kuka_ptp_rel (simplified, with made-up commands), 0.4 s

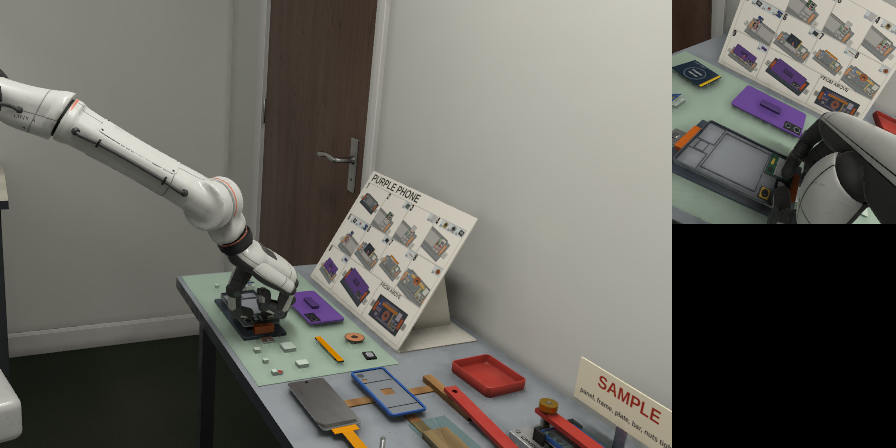R joints 28 10 109 17 39 -38, 607 -188 809, -4 19 -98, 96 -26 -9, 4, tips 24 48 155, 25 85 157, 9 63 97, -14 59 86, -30 56 77. Torso joints 308. Base. Camera -102 -1286 1395, 61 75 -28, 79 -61 8

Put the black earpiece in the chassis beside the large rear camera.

PTP_REL {A1 0.60, A2 -0.35, A3 -0.76, A4 -0.74, A5 1.44, A6 -0.32}
GRIP(4.2)
SET_middle({middle_x -0.4, middle_y -0.1, middle_z 2.1})
SET_ring({ring_x -0.9, ring_y -0.1, ring_z 2.6})
SET_little({little_x -0.4, little_y 0.0, little_z 3.8})
